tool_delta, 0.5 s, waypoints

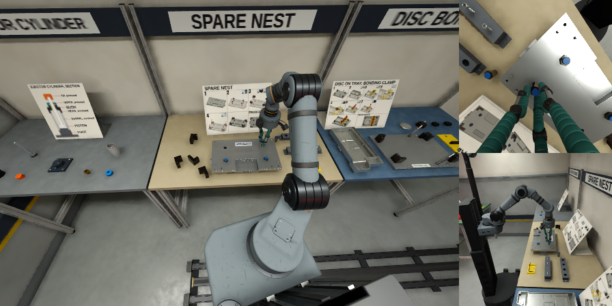R 194 690 631, 0 100 0, 5 0 -100, 22. Base. Head -17 52. Camera 786, 0 78 62, 100 0 0

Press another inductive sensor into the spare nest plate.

R500500513501500500478 B500500500
